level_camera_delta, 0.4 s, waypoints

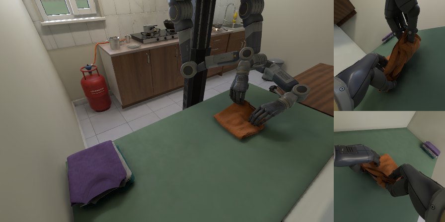R 393 466 680, 18 98 -6, -53 5 -85, 0, tips 18 44 121, 20 61 126, 4 58 125, -13 52 122, -28 54 109. L 439 526 585, -43 90 -9, 83 43 35, 43, tips 15 -18 125, 21 -77 126, 4 -75 126, -12 -75 122, -27 -77 109. Base. Camera 1354, -1 61 79, 100 2 0

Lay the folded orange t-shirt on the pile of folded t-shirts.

R500500500500500500499t503531482i500474489m501489494r500500500l500500500 L504502502500501500464t502471493i500518497m500511498r500509500l500508500 B500500500
